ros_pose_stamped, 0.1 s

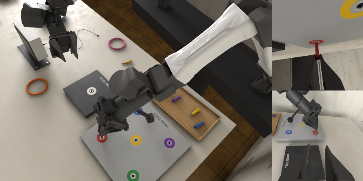R 612 -62 967, 8 93 -36, 99 -5 9, 36. L 625 163 853, 80 -13 -58, 18 98 2, 11. Camera 687 411 1406, -34 -48 -81, -85 53 4
right_pose: {position: {x: 0.6124, y: -0.0617, z: 0.9667}, orientation: {x: -0.578, y: -0.589, z: -0.434, w: 0.361}}
right_gripper: {position: 0.0357}
left_pose: {position: {x: 0.6246, y: 0.1629, z: 0.8530}, orientation: {x: 0.084, y: 0.885, z: -0.031, w: 0.457}}
left_gripper: {position: 0.0105}

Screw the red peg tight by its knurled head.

right_pose: {position: {x: 0.6128, y: -0.0617, z: 0.9664}, orientation: {x: -0.578, y: -0.589, z: -0.434, w: 0.361}}
left_pose: {position: {x: 0.6247, y: 0.1640, z: 0.8530}, orientation: {x: 0.188, y: 0.866, z: -0.084, w: 0.456}}
left_gripper: {position: 0.0057}
